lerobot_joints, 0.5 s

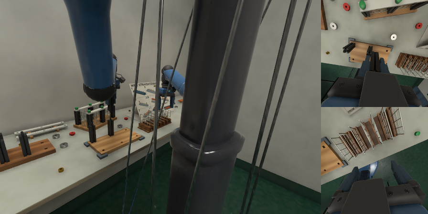R joints 10 -3 112 0 -109 -10, 406 -271 164, 0 0 -100, 0 -100 0, 94. L joints -22 16 97 0 -112 37, 490 52 208, 0 1 -100, 26 -97 -1, 28. Torso joints 820. Base. Camera -306 280 439, 77 -56 -30, -57 -82 7
{"right_j1.pos": 9.6, "right_j2.pos": -3.0, "right_j3.pos": 111.8, "right_j4.pos": -0.1, "right_j5.pos": -108.8, "right_j6.pos": -9.7, "right_grip.pos": 100, "left_j1.pos": -22.0, "left_j2.pos": 15.7, "left_j3.pos": 96.6, "left_j4.pos": -0.4, "left_j5.pos": -112.5, "left_j6.pos": 36.8, "left_grip.pos": 29, "t1.pos": 819.9, "forward.pos": 0.0, "left.pos": 0.0, "turn_left.pos": 0.0}

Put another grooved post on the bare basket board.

{"right_j1.pos": 9.6, "right_j2.pos": -3.0, "right_j3.pos": 111.9, "right_j4.pos": 0.0, "right_j5.pos": -108.8, "right_j6.pos": -9.6, "right_grip.pos": 100, "left_j1.pos": -31.3, "left_j2.pos": 19.6, "left_j3.pos": 84.1, "left_j4.pos": 0.0, "left_j5.pos": -103.6, "left_j6.pos": 46.2, "left_grip.pos": 0, "t1.pos": 819.9, "forward.pos": 0.0, "left.pos": -0.2, "turn_left.pos": 0.0}
